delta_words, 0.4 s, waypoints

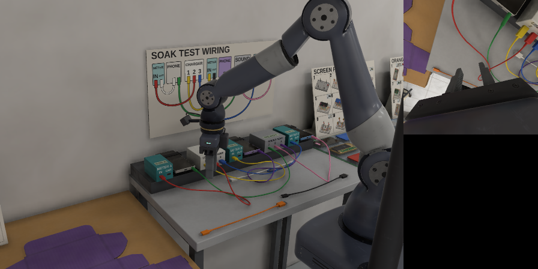R 32 479 981, 0 100 0, 21 0 98, 40. Base. Camera 591, 0 35 94, 100 -1 0

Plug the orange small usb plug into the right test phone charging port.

R left 17 down 1 near 108 ccw 32 B500500500
